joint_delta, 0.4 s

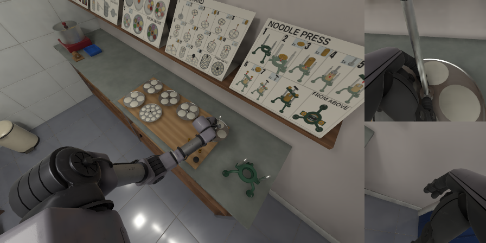R joints 21 3 116 -7 -100 0, 523 -318 283, 0 -13 -99, 99 -11 1, 96, tips 15 -12 123, 26 105 124, 5 106 125, -16 106 122, -40 102 103. L joints 19 4 73 -6 -52 58, 624 315 73, 28 -36 -89, -69 -72 7, 7, tips 16 -30 108, 22 -60 110, 5 -45 63, -12 -43 55, -28 -41 51. Torso joints 550. Base. Head 56 57. Camera 199 58 850, 30 46 -84, 83 -55 0

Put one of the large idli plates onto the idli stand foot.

Rt500500500 L504497435488561511493t501493498i499507497m500500500r500500500l500500500 B500500500
